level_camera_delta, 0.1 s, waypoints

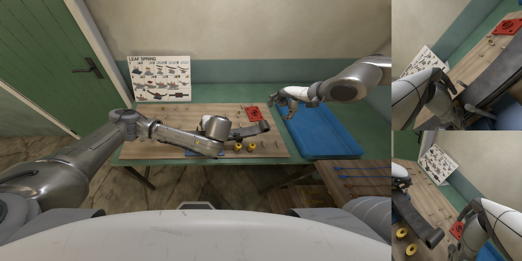R 346 414 388, -1 100 1, -35 -1 94, 38, tips 13 13 128, 16 89 129, 7 47 80, -11 43 72. L 52 557 377, -18 98 4, 3 4 -100, 21, tips 15 -23 123, 18 -73 123, 7 -47 80, -11 -43 71. Base. Head 0 55. Camera 691, 0 82 57, 100 0 0

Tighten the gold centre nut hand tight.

R498500502500500500501t500500500i500500500m500500500r500500500 L475500490501500499494t501493499i500499500m500501499r500500500 B500500500 E499500
